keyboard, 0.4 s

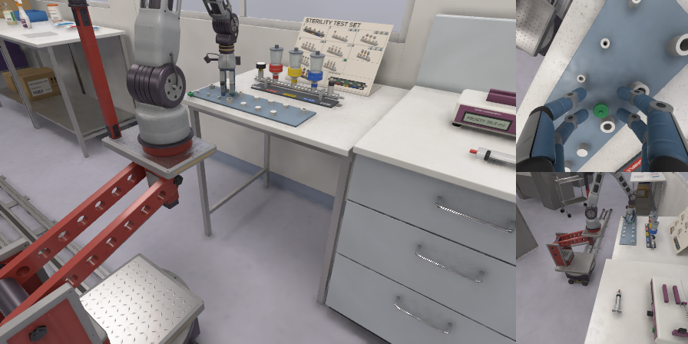R -122 420 1253, -1 100 -1, -2 1 100, 43, tips 18 -30 147, 18 29 147, -18 30 147, -18 -29 147. Base. Camera 1316, 0 55 83, 100 0 0

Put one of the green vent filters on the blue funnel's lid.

> f4 s1 x1
